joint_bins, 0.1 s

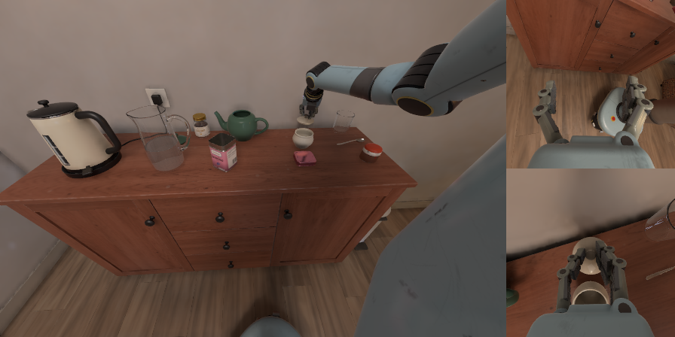R joints 15 52 58 26 -55 -136, 444 -788 902, 29 -52 -80, -87 -49 0, 19. L joints 10 31 62 90 -75 106, 461 335 818, 32 -76 -56, -76 -57 33, 104. Torso joints 534. Camera 128 -63 1221, 50 -56 -66, -75 -67 0

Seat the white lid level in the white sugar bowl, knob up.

111 141 152 136 120 146 0 128 128 128 128 128 128 255 128
